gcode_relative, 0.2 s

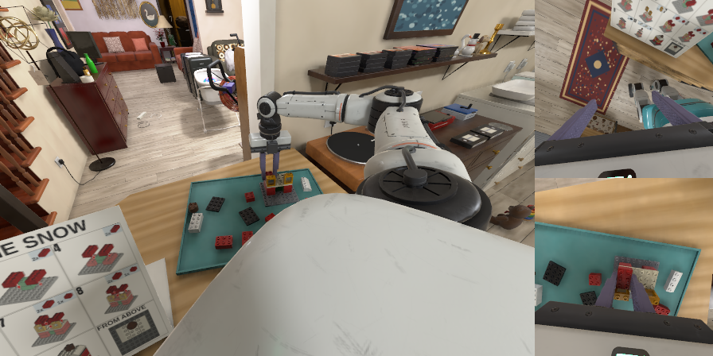R 382 -558 77, 1 0 -100, -75 -66 -1, 30. L 267 260 382, 0 0 -100, 0 -100 0, 128. Base. Head -60 40. Camera 111 -72 533, 38 -66 -64, -87 -50 0

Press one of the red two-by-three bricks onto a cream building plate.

T1 G91 G1 X0.2 Y0.1 Z-0.4 A-0.8 B0.8 C0.0 S19.6
